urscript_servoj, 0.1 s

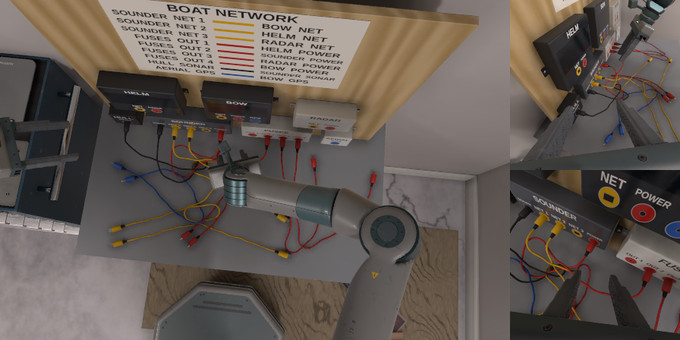R joints 90 20 -116 99 -126 53 76, 669 -17 123, 47 17 -87, 35 -94 1, 50. L joints 80 72 -90 90 -44 49 -67, 631 379 265, 36 -72 -59, -89 -45 0, 77. Torso joints 827. Base. Camera 394 -110 1271, 21 2 -98, 11 -99 0
servoj([1.5794, 0.3453, -2.0222, 1.7337, -2.1909, 0.9297, 1.3334]) # right
rq_move(155) # right
servoj([1.3964, 1.2545, -1.5679, 1.5681, -0.7666, 0.8639, -1.1738]) # left
rq_move(101) # left
set_torso([0.827])
set_base([0.000, 0.000, 0.0000])

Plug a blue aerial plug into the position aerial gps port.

servoj([1.5756, 0.2005, -2.0172, 1.6071, -2.0482, 0.8410, 1.0956]) # right
rq_move(145) # right
servoj([1.4048, 1.2552, -1.5790, 1.5698, -0.7630, 0.8608, -1.1762]) # left
